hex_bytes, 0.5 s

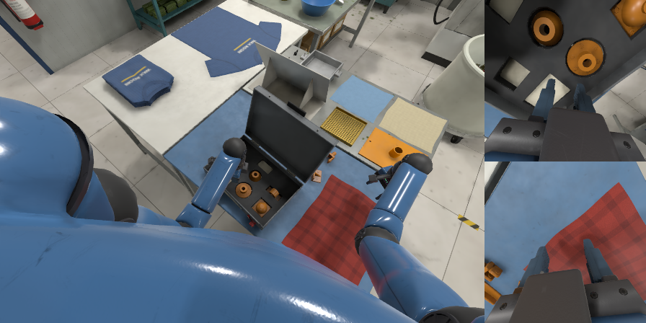R 547 800 290, 0 100 0, 27 0 -96, 58. L -25 800 349, 0 100 0, -22 0 -97, 33. Base. Camera 888, 0 89 46, 100 0 0

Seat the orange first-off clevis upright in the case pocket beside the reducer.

800800800800800800620800800800800800800A62913693B63
